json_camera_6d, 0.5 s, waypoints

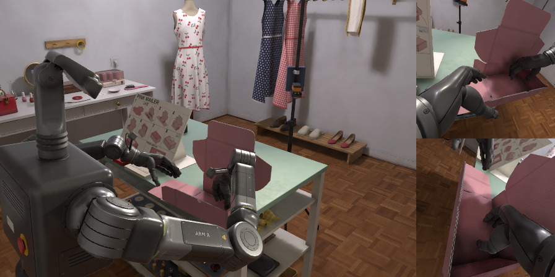R 50 223 1234, 1 94 35, -43 -31 85, 47, tips 15 16 124, 21 78 125, 4 78 125, -13 78 121, -27 80 110. L -148 145 1290, 59 78 -22, -64 29 -71, 89, tips 15 5 124, 21 -98 126, 4 -99 126, -13 -100 122, -28 -99 105. Base. Camera 1516, 0 -93 -37
{"right": {"position": [0.050, 0.223, 1.234], "rotation": [-0.903, 0.158, -0.399, -0.429, -0.311, 0.848], "gripper": 0.047, "thumb": [0.015, 0.016, 0.124], "index": [0.021, 0.078, 0.125], "middle": [0.004, 0.078, 0.125], "ring": [-0.013, 0.078, 0.121], "little": [-0.027, 0.080, 0.110]}, "left": {"position": [-0.148, 0.145, 1.290], "rotation": [0.490, -0.561, -0.667, -0.639, 0.288, -0.713], "gripper": 0.089, "thumb": [0.015, 0.005, 0.124], "index": [0.021, -0.098, 0.126], "middle": [0.004, -0.099, 0.126], "ring": [-0.013, -0.100, 0.122], "little": [-0.028, -0.099, 0.105]}, "base": [0.000, 0.000, 0.000]}

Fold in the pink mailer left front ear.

{"right": {"position": [0.047, 0.265, 1.252], "rotation": [-0.903, 0.161, -0.399, -0.429, -0.289, 0.856], "gripper": 0.047, "thumb": [0.015, 0.016, 0.124], "index": [0.021, 0.078, 0.125], "middle": [0.004, 0.077, 0.125], "ring": [-0.013, 0.078, 0.121], "little": [-0.027, 0.080, 0.110]}, "left": {"position": [-0.146, 0.187, 1.318], "rotation": [0.442, -0.621, -0.647, -0.637, 0.291, -0.714], "gripper": 0.089, "thumb": [0.015, 0.005, 0.125], "index": [0.021, -0.099, 0.126], "middle": [0.004, -0.100, 0.126], "ring": [-0.013, -0.100, 0.122], "little": [-0.028, -0.099, 0.105]}, "base": [0.000, 0.000, 0.000]}
